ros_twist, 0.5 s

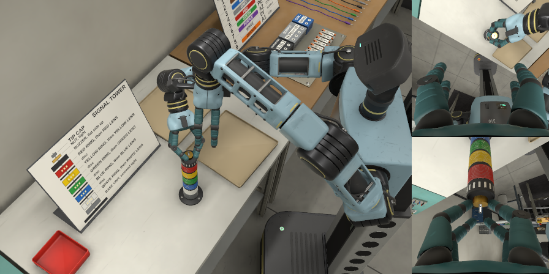R 528 40 267, -27 61 -74, -91 -40 0, 24, tips 19 -19 132, 19 21 132, -19 15 131, -19 -15 130. L 468 100 516, 0 0 -100, 0 -100 0, 112, tips 19 66 131, 19 -66 131, -19 -66 131, -19 66 131. Base. Camera 421 740 1331, 5 -58 -81, -100 -9 0

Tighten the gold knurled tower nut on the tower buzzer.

right_twist: {linear: {x: 0.007, y: 0.001, z: 0.000}, angular: {x: -0.01, y: 0.00, z: -0.70}}
right_gripper: {position: 0.004}
right_thumb: {thumb_x: 0.000, thumb_y: 0.012, thumb_z: -0.002}
right_index: {index_x: 0.000, index_y: -0.015, index_z: -0.005}
right_middle: {middle_x: 0.000, middle_y: -0.016, middle_z: -0.004}
right_ring: {ring_x: 0.000, ring_y: 0.015, ring_z: -0.004}
left_twist: {linear: {x: 0.000, y: -0.001, z: 0.000}, angular: {x: 0.00, y: 0.00, z: 0.00}}
left_gripper: {position: 0.112}
left_thumb: {thumb_x: 0.000, thumb_y: 0.000, thumb_z: 0.000}
left_index: {index_x: 0.000, index_y: 0.000, index_z: 0.000}
left_middle: {middle_x: 0.000, middle_y: 0.000, middle_z: 0.000}
left_ring: {ring_x: 0.000, ring_y: 0.000, ring_z: 0.000}
cmd_vel: {linear: {x: 0.000, y: 0.000}, angular: {z: 0.000}}
